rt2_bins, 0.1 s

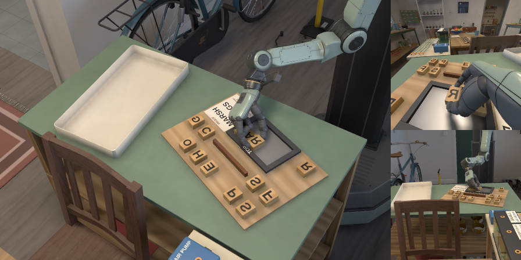R 587 -220 848, 30 51 -81, 87 -50 1, 28, tips 20 24 149, 19 88 150, 8 54 76, -14 52 67. Camera 1613 183 2130, -57 -35 -75, -46 88 -6

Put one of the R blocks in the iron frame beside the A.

0 128 128 127 128 128 128 227 128 128 128 128 128 128 128 128 128 128 128 128
